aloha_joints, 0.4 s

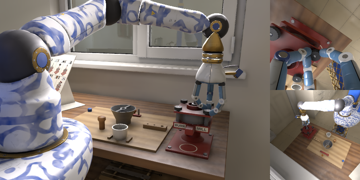R joints -5 66 -77 91 66 78 96, 460 -317 132, 0 0 -100, -100 -5 0, 18, tips 0 -17 145, 13 12 145, -10 -14 137. Torso joints 531. Camera -244 -387 352, 88 41 -23, 42 -91 0
[-0.088, 1.159, -1.344, 1.586, 1.152, 1.360, 1.684, 0.13, 0.000, -0.017, 0.145, 0.013, 0.012, 0.145, -0.010, -0.014, 0.137, 0.531]

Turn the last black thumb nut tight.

[-0.068, 1.137, -1.325, 1.593, 1.161, 1.367, 1.637, 0.17, 0.000, -0.022, 0.144, 0.016, 0.015, 0.145, -0.015, -0.012, 0.137, 0.531]
